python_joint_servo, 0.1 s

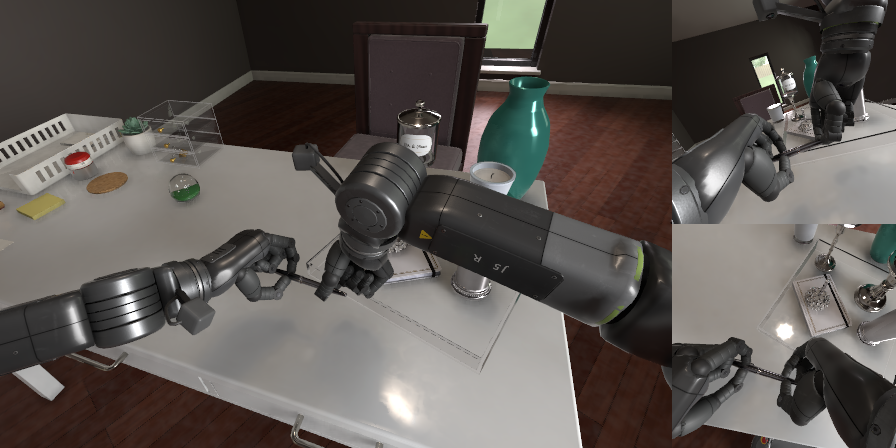R joints 97 -2 -79 80 -106 83 -77, 484 187 80, -39 45 -80, 85 -16 -50, 0, tips 14 38 105, 19 54 107, 6 45 63, -11 43 56, -22 42 51. L joints 36 84 -37 131 23 -24 79, 500 246 83, 42 -43 -80, -86 8 -50, 0, tips 17 -36 106, 18 -56 109, 7 -45 63, -10 -43 56, -22 -42 51. Torso joints 153. Camera 187 34 479, 71 30 -63, 34 -94 -7
right.servo_j([1.690, -0.039, -1.370, 1.390, -1.858, 1.451, -1.341])
right.gripper.move(0.000)
right.move_thumb(0.014, 0.038, 0.105)
right.move_index(0.019, 0.054, 0.107)
right.move_middle(0.006, 0.045, 0.063)
right.move_ring(-0.011, 0.043, 0.056)
right.move_little(-0.022, 0.042, 0.051)
left.servo_j([0.628, 1.459, -0.654, 2.281, 0.405, -0.413, 1.384])
left.gripper.move(0.000)
left.move_thumb(0.017, -0.036, 0.106)
left.move_index(0.018, -0.056, 0.109)
left.move_middle(0.007, -0.045, 0.063)
left.move_ring(-0.010, -0.043, 0.056)
left.move_little(-0.022, -0.042, 0.051)
torso.move(0.153)

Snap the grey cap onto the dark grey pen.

right.servo_j([1.690, -0.054, -1.371, 1.379, -1.858, 1.444, -1.345])
right.move_thumb(0.021, 0.059, 0.091)
right.move_index(0.024, 0.033, 0.091)
right.move_little(-0.022, 0.042, 0.052)
left.servo_j([0.626, 1.441, -0.654, 2.296, 0.395, -0.427, 1.386])
left.move_thumb(0.020, -0.058, 0.091)
left.move_index(0.023, -0.034, 0.091)
